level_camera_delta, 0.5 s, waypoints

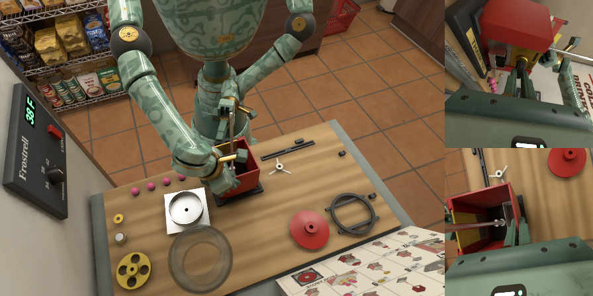R 8 673 332, 45 88 15, 33 -1 -94, 4. L -34 687 482, -22 0 -98, 0 -100 0, 11. Base. Camera 792, -3 84 55, 100 4 0

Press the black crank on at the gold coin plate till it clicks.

R499500504500500500496 L503500490500500500489 B500500500
